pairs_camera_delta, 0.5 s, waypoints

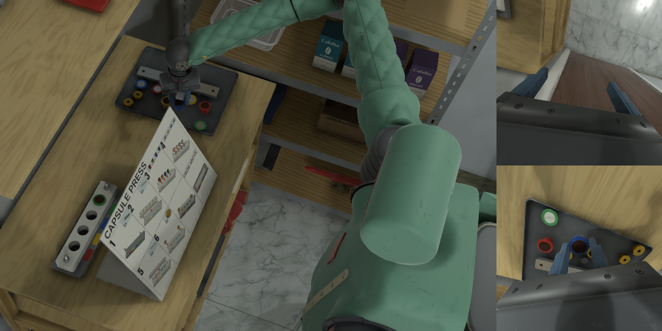R -209 -194 1951, -10 54 84, -95 19 -24, 36. L -620 331 1417, -10 54 84, -27 80 -54, 110. Base. Camera 1635, 10 -54 -84

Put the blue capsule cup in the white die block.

R: position x=-93 y=+30 z=-63 rotation rx=+0.1 ry=+0.0 rz=-0.2 grip=-2 | L: position x=-2 y=+1 z=+1 rotation rx=+0.0 ry=+0.1 rz=+0.0 | base forward=+0 left=+0 turn_left=+0.0
